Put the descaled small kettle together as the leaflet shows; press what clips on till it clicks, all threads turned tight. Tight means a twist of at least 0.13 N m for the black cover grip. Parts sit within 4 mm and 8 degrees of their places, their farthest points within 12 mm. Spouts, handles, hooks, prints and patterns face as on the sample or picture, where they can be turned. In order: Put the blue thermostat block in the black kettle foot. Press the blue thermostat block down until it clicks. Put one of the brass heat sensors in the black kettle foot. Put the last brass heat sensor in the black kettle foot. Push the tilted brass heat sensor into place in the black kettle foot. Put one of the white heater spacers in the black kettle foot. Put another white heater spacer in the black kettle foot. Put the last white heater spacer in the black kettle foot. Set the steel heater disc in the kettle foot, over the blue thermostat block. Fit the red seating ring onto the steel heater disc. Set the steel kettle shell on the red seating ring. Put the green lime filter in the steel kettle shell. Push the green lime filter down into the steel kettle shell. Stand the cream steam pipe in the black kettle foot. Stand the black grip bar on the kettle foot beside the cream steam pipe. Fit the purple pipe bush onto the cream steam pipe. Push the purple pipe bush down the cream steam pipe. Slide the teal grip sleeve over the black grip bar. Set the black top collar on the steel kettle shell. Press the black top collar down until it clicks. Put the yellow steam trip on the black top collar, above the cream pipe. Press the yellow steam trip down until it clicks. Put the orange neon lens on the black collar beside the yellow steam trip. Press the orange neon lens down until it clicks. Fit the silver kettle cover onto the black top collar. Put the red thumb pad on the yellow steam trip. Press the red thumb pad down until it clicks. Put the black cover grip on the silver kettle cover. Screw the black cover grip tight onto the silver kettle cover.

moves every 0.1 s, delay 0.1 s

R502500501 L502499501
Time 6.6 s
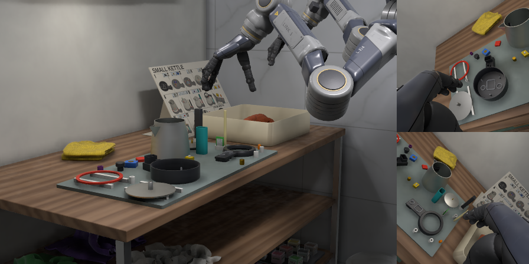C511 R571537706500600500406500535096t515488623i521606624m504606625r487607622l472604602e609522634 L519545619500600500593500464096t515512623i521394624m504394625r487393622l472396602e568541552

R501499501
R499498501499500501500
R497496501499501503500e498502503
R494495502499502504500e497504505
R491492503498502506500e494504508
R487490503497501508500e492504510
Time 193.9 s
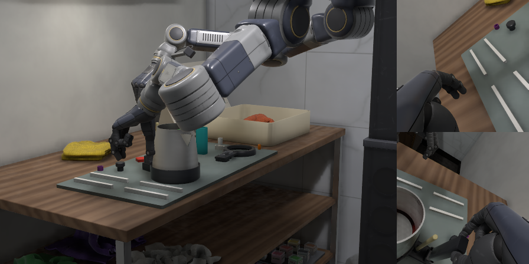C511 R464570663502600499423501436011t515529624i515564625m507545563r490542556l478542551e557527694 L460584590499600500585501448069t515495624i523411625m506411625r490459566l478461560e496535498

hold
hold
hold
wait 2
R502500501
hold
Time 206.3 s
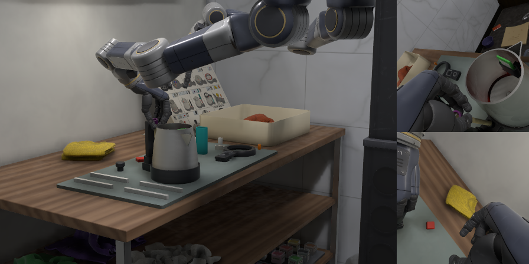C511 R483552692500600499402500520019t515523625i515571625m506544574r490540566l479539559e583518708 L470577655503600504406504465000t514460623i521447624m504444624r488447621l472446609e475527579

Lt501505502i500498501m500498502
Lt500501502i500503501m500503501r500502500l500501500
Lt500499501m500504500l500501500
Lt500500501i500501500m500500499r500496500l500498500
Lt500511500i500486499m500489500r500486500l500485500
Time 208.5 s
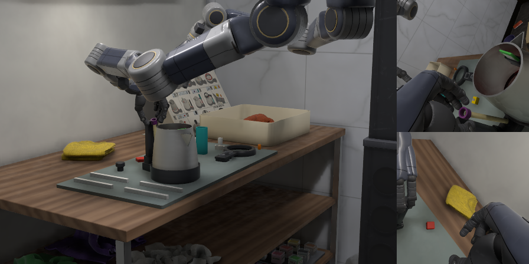C511 R483552692500600499402500520019t515523625i515571625m506544574r490540566l479539559e583518708 L467573656510595531407520468025t515473624i521433625m504433625r488433621l472430609e475533570

L501499499501500500500
hold
hold
Lt500495500i500503500m500504500r500504500l501505500
Lr500505500
Lt500495500i500504500m500504500r500505500l500506500
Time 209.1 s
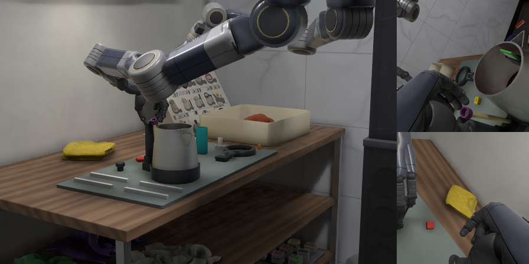C511 R483552692500600499402500520019t515523625i515571625m506544574r490540566l479539559e583518708 L467573656510594532407520468021t515471625i521435625m504435625r488435622l472433609e475533570

Lt500495500i500504500m500504500r500505500l500505500
Lt500496500i500504500m500504500r500505500l500505500
Lt500495500i500504500m500505500r500505500l500506500
Lt500498499i500499500m499500500l500503500
Lt501491497i500503499m500501499
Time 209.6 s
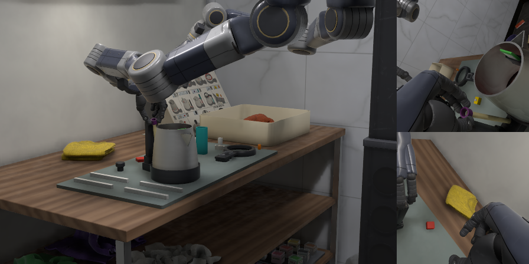C511 R483552692500600499402500520019t515523625i515571625m506544574r490540566l479539559e583518708 L467573656510594532407520468011t515466625i521439625m504440626r488443622l472441609e475533570

Lt501484494i499507497m500503498
Lt502481493i499511497m501505498
Lt501483494m501506498
Li500511496m501506497
Lm500507497
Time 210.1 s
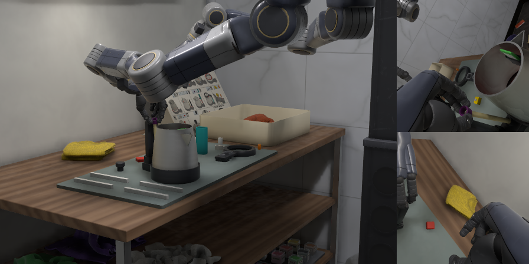C511 R483552692500600499402500520019t515523625i515571625m506544574r490540566l479539559e583518708 L467573656510594532407520468008t515462623i521439626m504439625r488444622l472442609e475533570

L501500499497500500500t502485494
L501500500493501500500
L501499502488501501500
L502499503485501501500
L502500503483501501500
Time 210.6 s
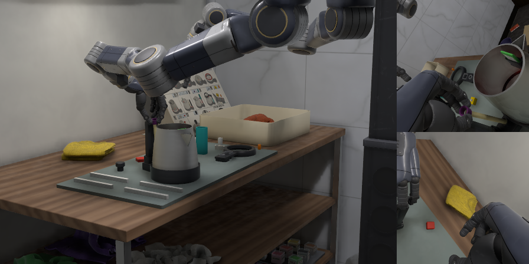C511 R483552692500600499402500520019t515523625i515571625m506544574r490540566l479539559e583518708 L467573657510598519407515467007t515462623i522439625m503440625r488444622l472442609e475527579

L501500503483500501500
L501500502486500501500
L502500500491500501500
hold
hold
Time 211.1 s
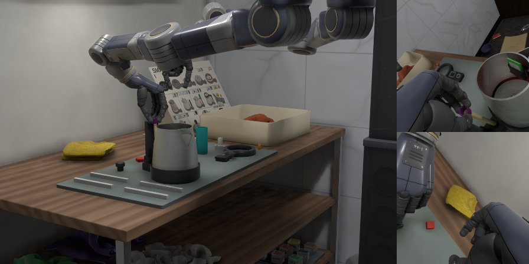C511 R484552692500600499402500520019t515523625i515571625m506544574r490540566l479539559e583518708 L467573658508600495407506465007t515462623i522439625m503440625r488445621l472442609e482517595

hold
L502502496500501501500
L503502495501503502500
L505501493502504504500
L507501492503505505500
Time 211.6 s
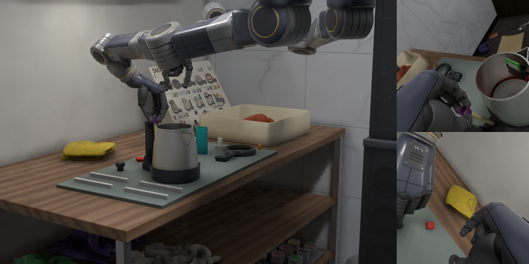C511 R484552692500600499402500520019t515523625i515571625m506544574r490540566l479539559e583518708 L467573657506600496405504468007t515462623i522439625m503440625r488445621l472442609e480519591

L506501493503505504500t503485494i498511496
L505500495503503503500
hold
hold
L501500498
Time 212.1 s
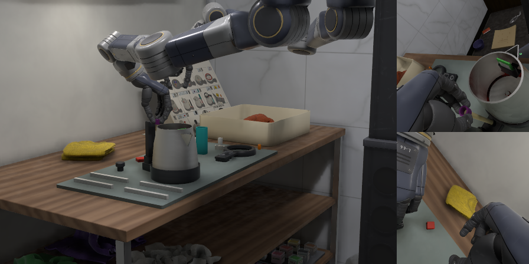C511 R483552692500600499402500520019t515523625i515571625m506544574r490540566l479539559e583518708 L469573656500600500404500473007t515462623i521439625m503440625r488444621l472442609e477523585

hold
hold
hold
hold
hold
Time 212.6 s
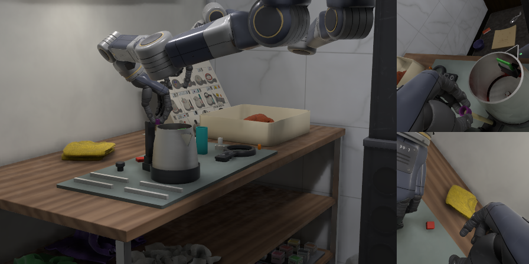C511 R483552692500600499402500520019t515523625i515571625m506544574r490540566l479539559e583518708 L469573655500600500404500473007t515462623i521439625m503440625r488444621l472442609e477523584

hold
hold
hold
L501504499
L501508499t502482493i499513495m501506497e501498504
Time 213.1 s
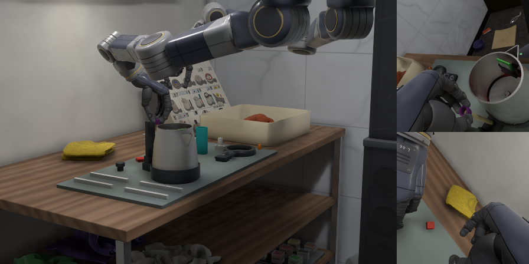C511 R483552692500600499402500520019t515523625i515571625m506544574r490540566l479539559e583518708 L469573655500600500404500473007t515462623i521439625m503441625r488444621l472442609e477523585

L500511498
L500512498t501481493
L501510498
hold
hold
